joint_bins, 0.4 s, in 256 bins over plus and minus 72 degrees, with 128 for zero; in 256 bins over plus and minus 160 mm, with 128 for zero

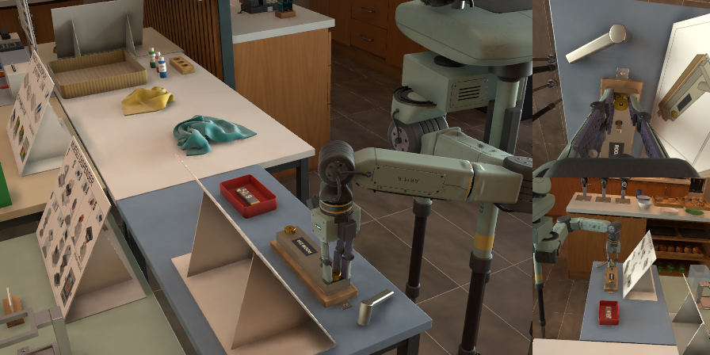R joints -98 96 77 120 79 98 53, 551 253 866, 0 1 -100, 97 25 0, 23. Torso joints 589. Base. Camera 951 1172 1621, -24 -85 -47, -95 29 -4

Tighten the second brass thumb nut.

127 129 129 128 127 126 218 33 129 128 128 128
